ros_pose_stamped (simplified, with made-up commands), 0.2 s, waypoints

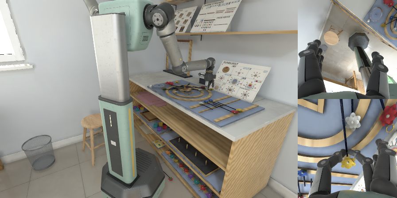R 591 -420 863, 11 0 -99, 99 -8 11, 0, tips 0 -11 145, 23 77 145, 0 7 147, -23 78 145. L 410 330 1315, 0 0 -100, 0 -100 0, 126, tips 0 76 145, 23 -74 147, 0 -74 147, -23 -74 147. Base. Camera -782 -694 1308, 77 50 -38, 54 -84 -2
right_pose: {position: {x: 0.5913, y: -0.4199, z: 0.8626}, orientation: {x: 0.735, y: 0.676, z: 0.039, w: 0.037}}
right_gripper: {position: 0.0003}
right_thumb: {thumb_x: 0.0000, thumb_y: -0.0112, thumb_z: 0.1447}
right_index: {index_x: 0.0230, index_y: 0.0775, index_z: 0.1455}
right_middle: {middle_x: 0.0000, middle_y: 0.0068, middle_z: 0.1469}
right_ring: {ring_x: -0.0230, ring_y: 0.0779, ring_z: 0.1449}
left_pose: {position: {x: 0.4105, y: 0.3301, z: 1.3146}, orientation: {x: -1.000, y: 0.000, z: 0.001, w: 0.000}}
left_gripper: {position: 0.1261}
left_thumb: {thumb_x: 0.0000, thumb_y: 0.0757, thumb_z: 0.1449}
left_index: {index_x: 0.0230, index_y: -0.0740, index_z: 0.1466}
left_middle: {middle_x: 0.0000, middle_y: -0.0740, middle_z: 0.1466}
left_ring: {ring_x: -0.0230, ring_y: -0.0740, ring_z: 0.1466}
base: {forward: 0.0000, left: 0.0000, turn_left: 0.000}

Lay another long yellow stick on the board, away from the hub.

right_pose: {position: {x: 0.5749, y: -0.4421, z: 0.8724}, orientation: {x: 0.747, y: 0.663, z: 0.037, w: 0.037}}
right_gripper: {position: 0.0000}
right_thumb: {thumb_x: 0.0000, thumb_y: -0.0046, thumb_z: 0.1420}
right_index: {index_x: 0.0230, index_y: 0.0774, index_z: 0.1455}
right_middle: {middle_x: 0.0000, middle_y: -0.0033, middle_z: 0.1419}
right_ring: {ring_x: -0.0230, ring_y: 0.0775, ring_z: 0.1451}
